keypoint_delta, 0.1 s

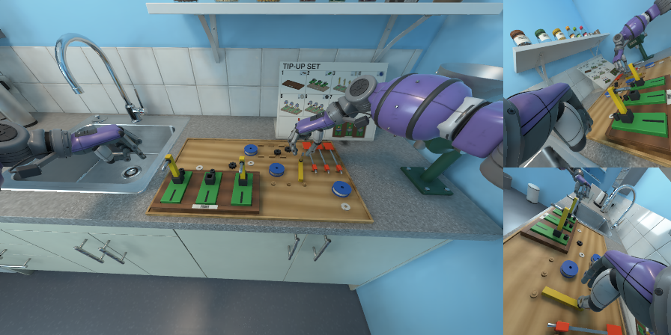R 167 348 438, -4 100 -2, -95 -4 30, 25, tips 15 27 125, 24 67 126, 6 67 125, -10 40 66. L -318 309 369, 42 87 27, -64 49 -59, 0, tips 21 -44 80, 17 -48 125, 6 -43 74, -10 -40 66. Base. Head 2 44. Camera 424, 0 69 72, 100 0 0

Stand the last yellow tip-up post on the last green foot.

R503500500506499510513502499t500500500m500500500r500500500 L500500500t500500500i500500500m500500500r500500500
